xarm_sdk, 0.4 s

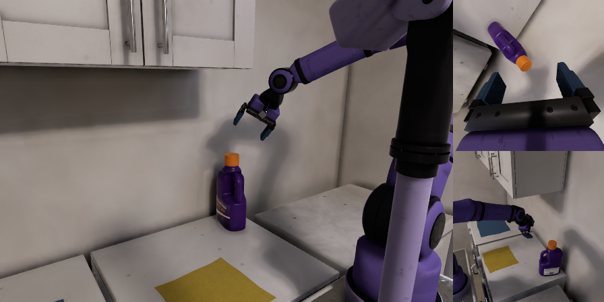R 744 -90 414, 53 22 -82, 44 75 49, 94. Camera -30 569 584, 79 -57 -24, -59 -81 1
arm.set_servo_cartesian([743.9, -90.1, 414.0, 149.0, 17.4, 139.1])
arm.set_gripper_position(850)

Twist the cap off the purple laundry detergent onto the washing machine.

arm.set_servo_cartesian([796.3, -111.5, 384.7, 159.1, -3.4, 108.5])
